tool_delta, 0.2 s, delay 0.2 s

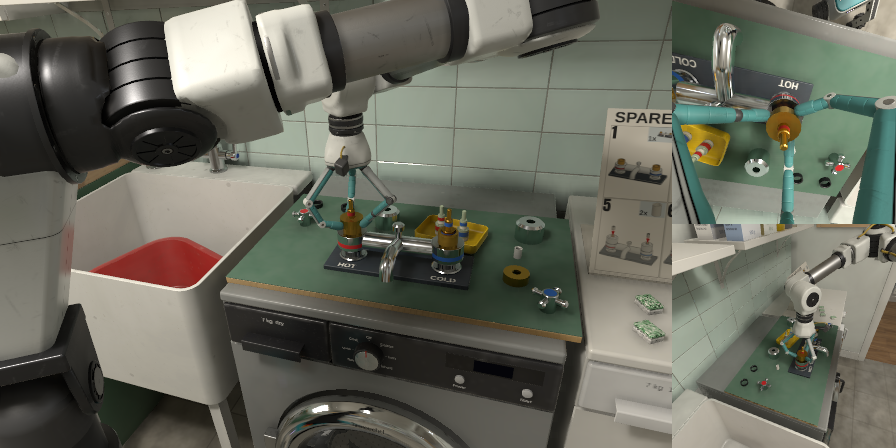R 1 461 804, 0 100 0, -79 0 61, 41, tips 0 -26 166, 26 7 167, -19 20 167. Base. Camera 1383, -3 48 88, 100 6 0

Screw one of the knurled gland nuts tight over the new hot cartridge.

R500500487500500501508t500496506i503502500m497502500 B500500500
